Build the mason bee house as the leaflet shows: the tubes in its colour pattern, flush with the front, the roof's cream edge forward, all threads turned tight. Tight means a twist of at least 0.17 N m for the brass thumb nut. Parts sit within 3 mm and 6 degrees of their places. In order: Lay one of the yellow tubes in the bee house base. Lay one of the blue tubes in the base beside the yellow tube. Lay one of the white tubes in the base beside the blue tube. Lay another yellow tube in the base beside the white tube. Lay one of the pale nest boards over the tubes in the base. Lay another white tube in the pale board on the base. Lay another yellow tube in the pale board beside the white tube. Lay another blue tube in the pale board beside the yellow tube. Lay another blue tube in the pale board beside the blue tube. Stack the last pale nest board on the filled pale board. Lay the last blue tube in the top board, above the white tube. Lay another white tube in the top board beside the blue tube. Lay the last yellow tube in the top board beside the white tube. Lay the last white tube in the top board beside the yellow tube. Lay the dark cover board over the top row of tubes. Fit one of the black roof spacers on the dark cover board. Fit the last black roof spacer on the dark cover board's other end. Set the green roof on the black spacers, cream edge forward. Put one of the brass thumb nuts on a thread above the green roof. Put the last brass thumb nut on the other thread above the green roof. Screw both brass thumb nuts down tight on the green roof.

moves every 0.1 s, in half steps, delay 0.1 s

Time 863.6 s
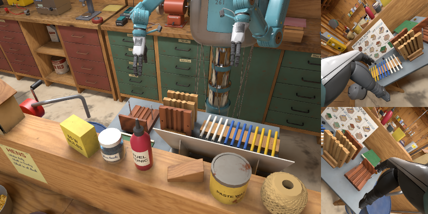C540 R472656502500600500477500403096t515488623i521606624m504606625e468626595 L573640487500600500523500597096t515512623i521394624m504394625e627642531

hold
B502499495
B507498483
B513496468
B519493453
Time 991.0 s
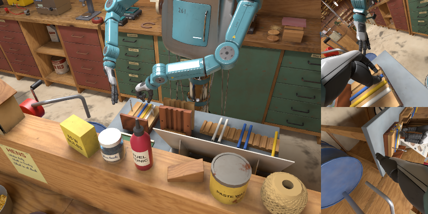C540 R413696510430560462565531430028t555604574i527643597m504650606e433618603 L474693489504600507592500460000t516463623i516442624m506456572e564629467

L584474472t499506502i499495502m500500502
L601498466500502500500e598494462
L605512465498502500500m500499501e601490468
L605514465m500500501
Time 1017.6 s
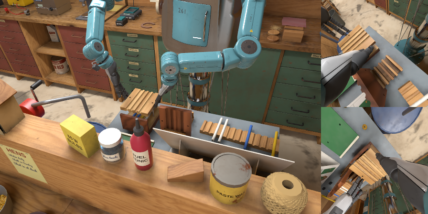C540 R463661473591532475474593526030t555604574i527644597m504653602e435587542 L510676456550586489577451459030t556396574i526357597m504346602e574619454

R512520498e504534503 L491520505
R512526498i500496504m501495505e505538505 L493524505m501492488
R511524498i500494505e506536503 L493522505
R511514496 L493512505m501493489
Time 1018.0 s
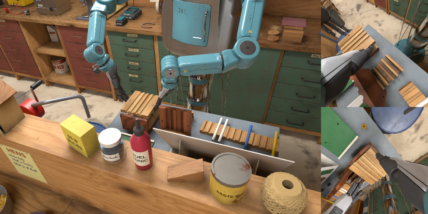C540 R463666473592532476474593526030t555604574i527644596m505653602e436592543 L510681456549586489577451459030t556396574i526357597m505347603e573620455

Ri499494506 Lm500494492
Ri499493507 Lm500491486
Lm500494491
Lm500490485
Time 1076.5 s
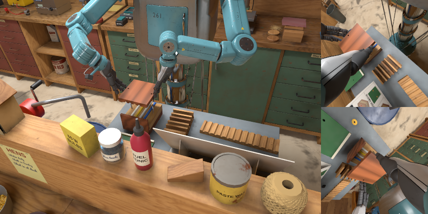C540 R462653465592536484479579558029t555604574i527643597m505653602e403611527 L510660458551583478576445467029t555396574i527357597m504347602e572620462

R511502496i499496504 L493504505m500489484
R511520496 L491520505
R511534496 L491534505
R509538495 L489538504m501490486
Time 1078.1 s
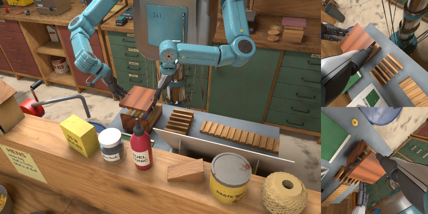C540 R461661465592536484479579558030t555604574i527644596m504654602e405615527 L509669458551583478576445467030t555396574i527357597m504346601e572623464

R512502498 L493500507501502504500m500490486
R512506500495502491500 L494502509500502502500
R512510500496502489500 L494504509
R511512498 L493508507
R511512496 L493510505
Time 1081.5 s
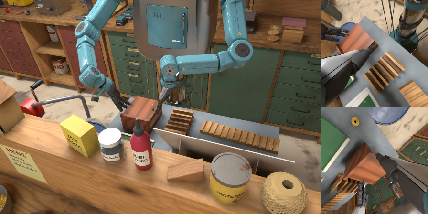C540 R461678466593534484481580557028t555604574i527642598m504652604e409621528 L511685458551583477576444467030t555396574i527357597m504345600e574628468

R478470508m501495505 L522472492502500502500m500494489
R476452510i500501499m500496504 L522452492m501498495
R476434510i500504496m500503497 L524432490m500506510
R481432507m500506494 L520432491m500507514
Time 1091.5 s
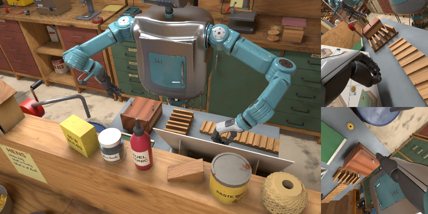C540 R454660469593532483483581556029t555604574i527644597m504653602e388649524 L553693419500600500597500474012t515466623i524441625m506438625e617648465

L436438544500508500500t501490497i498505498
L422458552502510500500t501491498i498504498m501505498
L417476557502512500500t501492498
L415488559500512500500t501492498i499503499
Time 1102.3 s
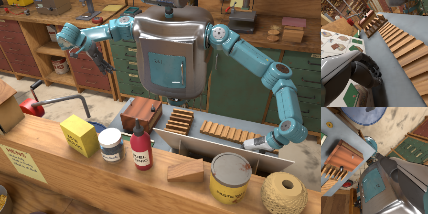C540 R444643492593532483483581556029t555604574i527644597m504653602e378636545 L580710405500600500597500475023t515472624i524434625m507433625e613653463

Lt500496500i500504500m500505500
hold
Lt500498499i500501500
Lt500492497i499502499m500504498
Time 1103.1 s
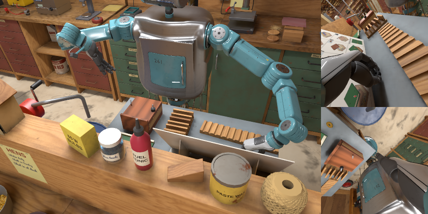C540 R444643492593532483483581556029t555604574i527644597m504653602e378636545 L580708405501600500597500475013t516467623i524438625m506438625e614652464

L441460535e525478518
L423466548
L414472552500500502500
L410474554
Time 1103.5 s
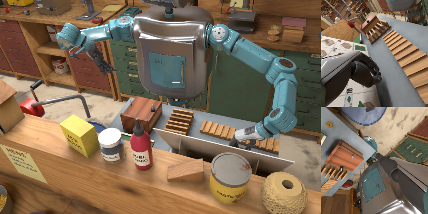C540 R444643492593532483483581556029t555604574i527644597m504653602e378636545 L567700413501600500597499475013t516467623i523438625m506439625e618649467

L407474555
L407474555
L408476553
L410476554
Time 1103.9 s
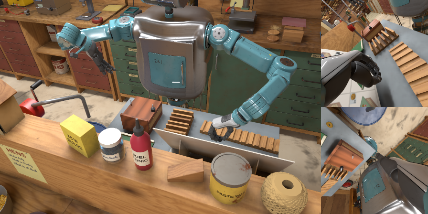C540 R444643492593532483483581556029t555604574i527644597m504653602e378636545 L547694424501600500597499475013t516467623i523438625m506439625e617650466

L410474554
L408474553e466510472
L408474553
L409474556t500489497
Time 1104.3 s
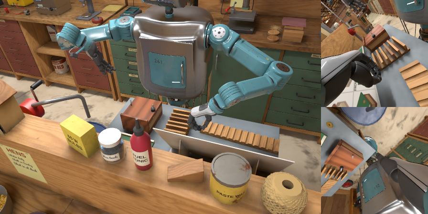C540 R444643492593532483483581556029t555604574i527644597m504653602e378636545 L527689436500600500597499475013t516467623i523438625m506439625e609652460

L409476556
L410476554500498500500
L410474554
L410474554
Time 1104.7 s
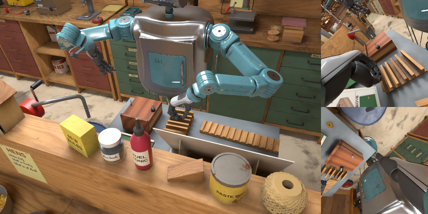C540 R444643492593532483483581556029t555604574i527644597m504653602e378636545 L508684448501600500597499476013t515467623i523439625m506439625e594656451

L410474554
L409474556
L409474556
L408474553
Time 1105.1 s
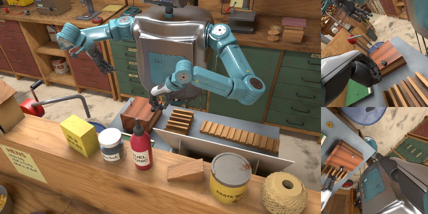C540 R444643492593532483483581556029t555604574i527644597m504653602e378636545 L488678460501600500597499476013t515467623i523439625m506439625e573656445

L410476554
L410476554
L412478554
L419494549t499488496i499506498e415486510
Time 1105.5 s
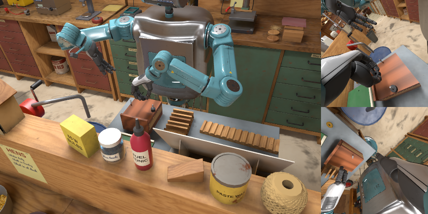C540 R444643492593532483483581556029t555604574i527644597m504653602e378636545 L468673471501600500597499476013t515467623i523439625m506439625e550653444

L430512541e433496513
L457526525e465510512
L482532511
L498524502
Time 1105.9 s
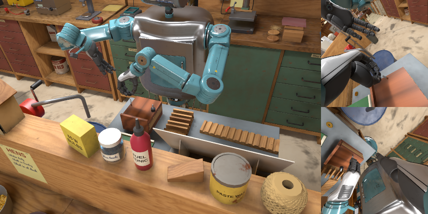C540 R444643492593532483483581556029t555604574i527644597m504653602e378636545 L456676479501600500597499476013t514467623i523439624m506438625e541654447

hold
hold
hold
hold
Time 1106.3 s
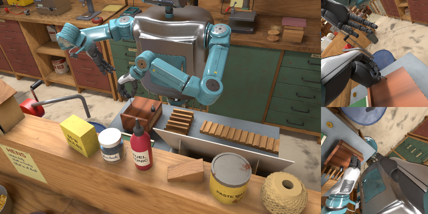C540 R444643492593532483483581556029t555604574i527644597m504653602e378636545 L456678479500600500597500476013t514467623i523439624m506438625e542655447

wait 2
L502506502
L506514503
L504516503t501488497
L502514500
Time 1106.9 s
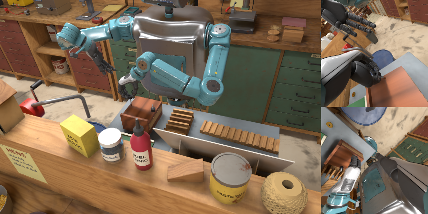C540 R444643492593532483483581556029t555604574i527644597m504653602e378636545 L457680479500600500597500476013t514467623i523439624m506438625e542656447

L500514500
L500514500
hold
hold
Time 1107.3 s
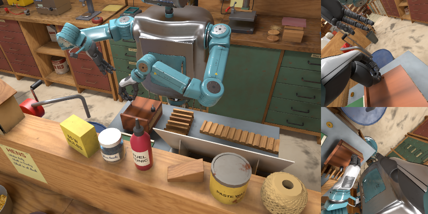C540 R444643492593532483483581556029t555604574i527644597m504653602e378636545 L456682479500600500597500476013t514467624i523439624m506438625e543657448

hold
L502500500
L502502500
L502512500
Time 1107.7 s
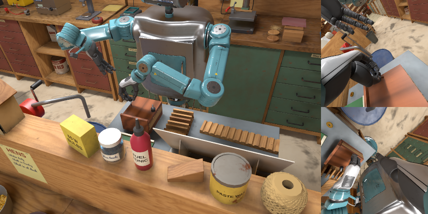C540 R444643492593532483483581556029t555604574i527644597m504653602e378636545 L457683479500600500597500476013t514467624i523439624m506438625e543658448

L502522500
L502526500
L500524500
L500514502t502488496m501508497
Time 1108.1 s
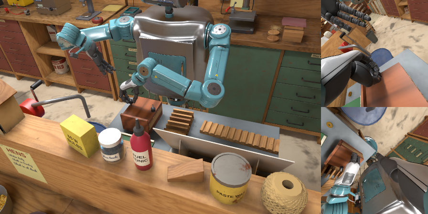C540 R444643492593532483483581556029t555604574i527644597m504653602e378636545 L457687479500600500597500476013t514467624i523439624m506438625e544660448

hold
hold
L502506500
L502510500
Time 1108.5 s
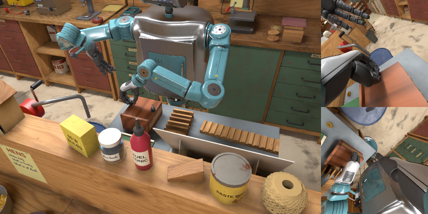C540 R444643492593532483483581556029t555604574i527644597m504653602e378636545 L456688479500600500597500476013t514467624i523439624m507438625e544661449

L502512500
L502512502
hold
L502504500
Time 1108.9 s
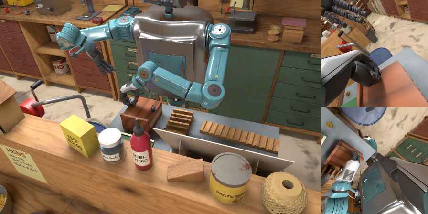C540 R444643492593532483483581556029t555604574i527644597m504653602e378636545 L457690479500600500597500476013t514467624i523439624m507438625e545662449

Lt503488496m499508497
hold
Lt502491497i499504499m499506498
Lt500497499i500502499m500502499
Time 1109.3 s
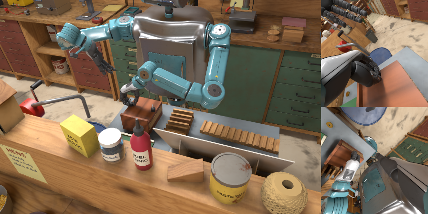C540 R444643492593532483483581556029t555604574i527644597m504653602e378636545 L457690479500600500597500476013t515466624i523439625m506438625e545662449

Lt499501500i500500499m501499500
Lt499502500i500499500m501499500
Lt500502500i500498500m501498500
Lt500502500i500498500m500498500
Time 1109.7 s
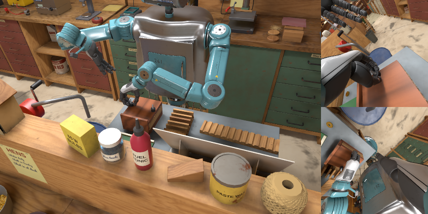C540 R444643492593532483483581556029t555604574i527644597m504653602e378636545 L457690479500600500597500476017t514469624i524437624m507436625e545662449

Lt500502500i500497500m500498500
Lt500502500i500499500m500498500
hold
Lt500502500
Li500499501
Lt501502501i500498501
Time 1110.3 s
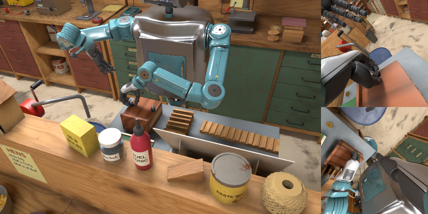C540 R444643492593532483483581556029t555604574i527644597m504653602e378636545 L457690479500600500597500476024t514472624i524434625m507433625e545662449

Lm499500500
hold
Rt511492505i499495506m501498503 Lt501501500
Rt523467521i499484516m501487512
Rt515437539i498476521m502471520 Lt500502500
Rt481414546i498469521m502465519 Lt500501500
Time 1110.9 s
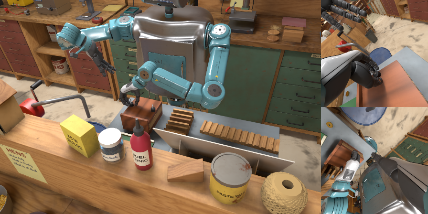C540 R444643492593532483483581556043t576577592i526630611m505640613e378636545 L457690479500600500597500476025t515473624i524433625m506433625e545662449

Rt442411532m501467512
Rt448440514i499485507m501479505
Rt464468500
Rt486488497
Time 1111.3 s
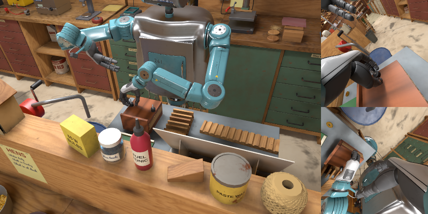C540 R444643492593532483483581556096t523493625i524604625m507607625e378636545 L457690479500600500597500476026t515474624i524433625m506433625e545662449

Rt492502500i500497501m500496500 L500498500t500503500i500497500m500497500
R500502498t496510501i500493500m500491500 L500482500t500510500i500491500m500491500
R499506494500500502500t498514501i500490500m500488500 L500462500t500510500i500490500m500490500
R499508492499500504500t500511500m500488500 L500446498500498500500
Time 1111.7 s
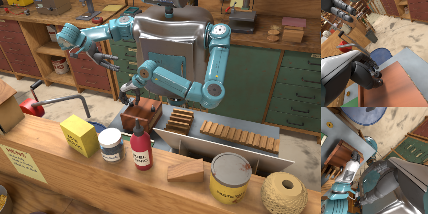C540 R444644491593532483483581556083t515499625i524595626m507599625e378636544 L457687479500600500597499476040t515481624i524426625m506426625e544660448

R500510490497500504500t500509499i500491499m500488500 L499440494502492500500
R500512486497498504500t500510500i500490500m500488500 L501462482504480499500t500501500
R499516482499498506500t500512500i500489500m500488500e502494488 L503488468507470497500
R500520478499500508500t500512500i500488500m500488500e502488488 L505504460509464497500
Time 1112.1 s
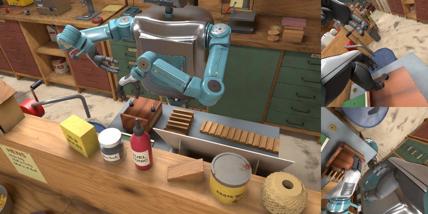C540 R444646488592535483479581555058t515511625i524584626m507584625e378636542 L457678475501600503599499489046t515484624i524423625m506423625e544656447

R500520478497500508500t500510500i500488500m500488500e502492488 L504506462509462497500
R498522475497498508500t500501500i500498500m500498500 L504506464509462497500
R498524473496498510500t501513498i500493499m500493498 L504506462509464497500
R499526471496498510500t500502500i500497500m500497500 L505506460509464497500
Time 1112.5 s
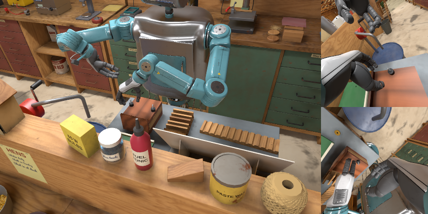C540 R444651483590540483474581553041t515520624i524575625m507575625e379635538 L458680467501599510599497517046t515484624i524423625m506423625e546657446

R499526471496500510500t500501500i500499500m500499500 L506506463509464497500
R497526471496500510500t500510498i500493499m500494499 L506506465507462497500
R499526471496498510500t500499500i500499500m500499500 L506506463507462497500
R499526471496498510500 L506506463509464497500
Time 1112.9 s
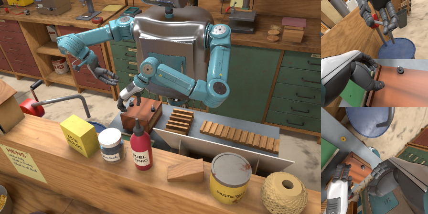C540 R443657477587546483468580551026t516528623i524568625m507569624e381637533 L459681460500599516590493543046t515484624i524423625m506423625e548658446

R499526471496498510500 L506506463509464497500
R499526471496500510500i500502500 L506506465507464497500
R498526473496500510500 L506506465507464497500e502496498
R497526471496498510500 L506506465509462497500e502496498
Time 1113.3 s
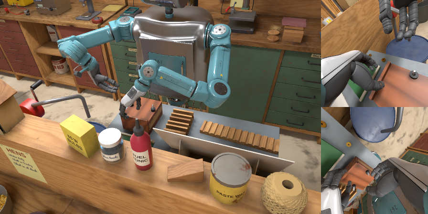C540 R443663471584551483462579548034t515522624i524571625m507571625e383638529 L460682452496598522575488565046t515484624i524423625m506423625e549658446

R497524471496498510500 L508506465509462497500
R499524471496498511500 L508506465507464497500
R499524471494500511500 L506506465507464497500
R497524471494500509500 L506506466509464497500
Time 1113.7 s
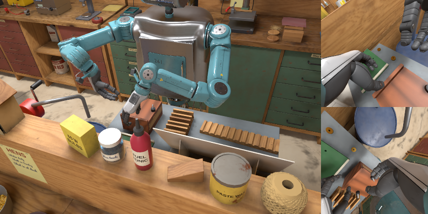C540 R442669464580557483455577545034t515522624i524572625m507571625e386638524 L462683444492596526554482582046t515484624i524423625m506423625e548658446

R497526471496498510500 L508508465509464497500
R499526469496498510500 L508508465509464497500
R499524469496498510500 L508506465507462497500
R497524471496500510500 L508506467507462497500
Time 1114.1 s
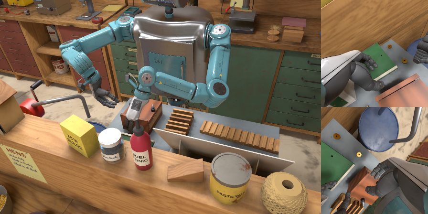C540 R442674458577562483449575543034t515522624i524572625m507571625e389640519 L463685437486595529529476593046t515484624i524423625m506423625e547658447

R497524471496500510500 L507506469509464497500e495484495
R497524471496498510500 L508506467509464497500e497474491
R497524471496498510500 L510506465507464497500e497470491
R497526471496498511500 L510506467507464497500e495470491
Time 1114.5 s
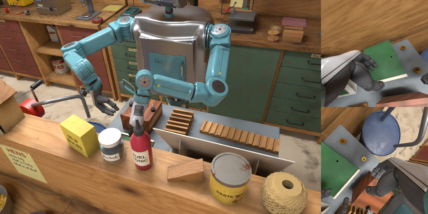C540 R441680451573566482444572540034t515522624i524572625m507571625e392640515 L465686430479593530503469595046t515484624i524423625m506423625e546654446

R499524471496498511500 L507504469509464497500e493470493
R497524469496500510500 L507506469509462497500e489474494
R497524469494500509500 L507506469509462497500e486484500
R497524471494498509500 L508506467509464497500e486492502
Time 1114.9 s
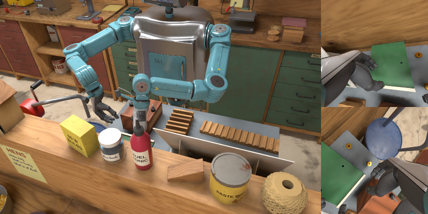C540 R440685445568571481438569538034t515522624i524572625m507571625e395641511 L466687423473592530476464590046t515484624i524423625m506423625e544649445

R497524471496498510500 L507504469507464497500e481492503
R497524469496498510500 L507506469507464497500e482482501
R497522469496498510500 L507506469509464497500e482478501
R499524471496500510500 L507506469509462497500e479484503
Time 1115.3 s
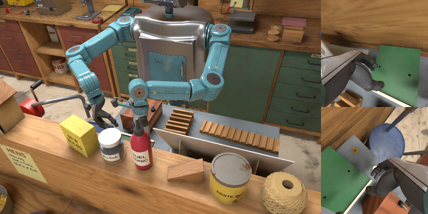C540 R439690438563575480433566535034t515522624i524572625m507571625e400641506 L468689416467590527452459578046t515484624i524423625m506423625e540646445

R499522471496500510500 L507504471507462497500
R496520473496498510500 L507506471507464495500
R496518475496498510500 L505504470509464497500
R497516479497500508500 L505504470509464497500
